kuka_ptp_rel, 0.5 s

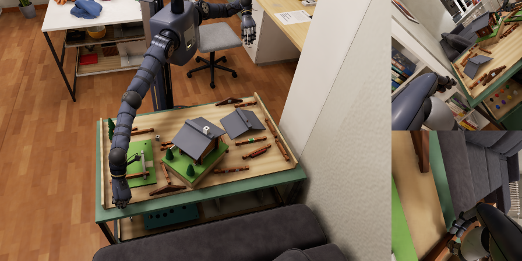R joints -8 69 39 34 51 -55 -48, 206 -915 41, -40 -30 -87, 86 -45 -24, 10, tips 14 32 124, 23 57 124, 6 58 124, -10 42 58, -22 41 53. L joints 30 66 -6 135 99 -71 -6, 389 190 275, 13 -22 -97, -48 84 -26, 96, tips 15 12 123, 21 -106 124, 4 -106 125, -13 -107 122, -28 -104 102. Torso joints 614. Base. Camera 761 -1304 1144, -28 61 -74, 91 42 -1

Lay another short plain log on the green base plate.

R: PTP_REL {A1 -2.69, A2 0.75, A3 2.73, A4 2.34, A5 -0.13, A6 -2.19, A7 1.11}
R: GRIP(22.5)
R: SET_thumb({thumb_x -0.4, thumb_y -2.8, thumb_z 0.5})
R: SET_index({index_x 1.0, index_y 6.2, index_z 0.3})
R: SET_middle({middle_x -0.1, middle_y 6.0, middle_z 1.2})
R: SET_ring({ring_x 0.5, ring_y -1.0, ring_z 5.9})
R: SET_little({little_x 0.2, little_y -1.1, little_z 4.7})
L: PTP_REL {A1 0.03, A2 -0.03, A3 -0.05, A4 -0.02, A5 -0.03, A6 -0.01, A7 -0.01}
